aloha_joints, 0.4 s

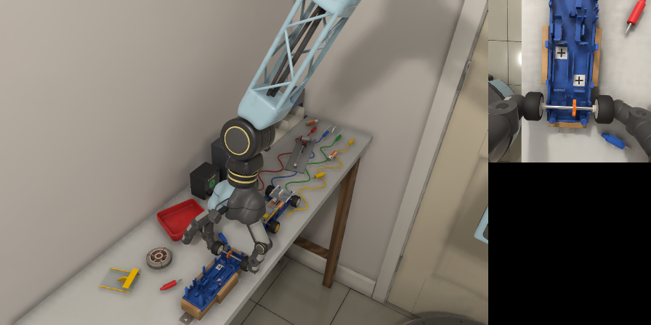R joints -35 46 1 108 28 22 2, 564 425 53, -3 21 -98, 99 14 0, 90, tips 0 -59 176, 30 103 172, 0 55 178, -30 103 172. Torso joints 548. Camera 141 865 730, 54 -61 -58, -74 -67 1
[-0.606, 0.811, 0.020, 1.882, 0.481, 0.390, 0.041, 0.59, 0.000, -0.059, 0.176, 0.030, 0.103, 0.172, 0.000, 0.055, 0.178, -0.030, 0.103, 0.172, 0.548]

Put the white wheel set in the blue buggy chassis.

[-0.603, 0.823, 0.024, 1.878, 0.482, 0.383, 0.038, 0.49, 0.000, -0.053, 0.176, 0.030, 0.103, 0.172, 0.000, 0.047, 0.178, -0.030, 0.103, 0.172, 0.548]
